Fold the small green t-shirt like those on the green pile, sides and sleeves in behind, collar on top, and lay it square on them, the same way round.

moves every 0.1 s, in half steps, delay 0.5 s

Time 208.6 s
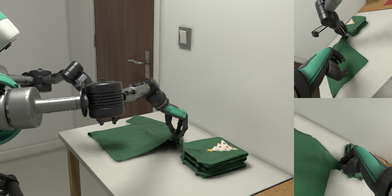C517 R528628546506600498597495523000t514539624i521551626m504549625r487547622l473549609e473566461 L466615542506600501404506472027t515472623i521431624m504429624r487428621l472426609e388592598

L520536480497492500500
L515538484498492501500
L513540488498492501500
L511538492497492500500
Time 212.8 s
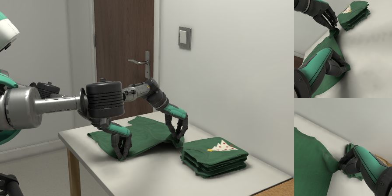C517 R528628546506600499597495523000t514539624i521551626m504549625r487547622l473549609e473566461 L478642532504600499410503456000t516463625i522449626m506448626r487453622l472451609e396602584

hold
L504506505
L504506505
L505506504
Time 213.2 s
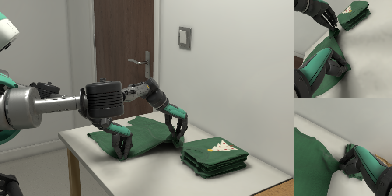C517 R528628546506600499597495523000t514539624i521551626m504549625r487547622l473549609e473566461 L479642532504600499410503456000t516463625i522449626m506449626r487453622l472451609e396602584

hold
hold
hold
hold
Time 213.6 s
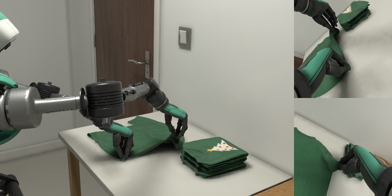C517 R528628546506600499597495523000t514539624i521551626m504549625r487547622l473549609e473566461 L480642532504600499410503456000t516463625i522449626m506449626r487453622l472451609e396602584

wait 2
R498494504499498498500 L500500503499500498500
R496488508499494498500 L499492506497500500500
R494484512497492500500 L497486507496500498500
R492484513497492500500 L496484505496500498500
R491484514498490497500 L496484505496500498500
R491486514498490497500 L496484505496500498500
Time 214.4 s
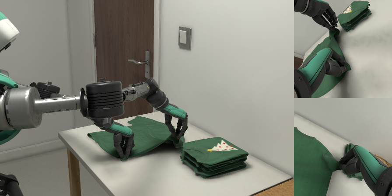C517 R528628546506600498597494523000t514539624i521551626m504549625r487547622l473549609e473566461 L480642533505600498410504456000t516463625i522449626m506448626r487453622l472451609e396602584

R490488517499490498500 L496486505496500498500
R488490518499490498500e497490507 L496486508494500499500
R487490519498488497500 L494486509493500497500
R486488522499488496500 L493486510495500496500
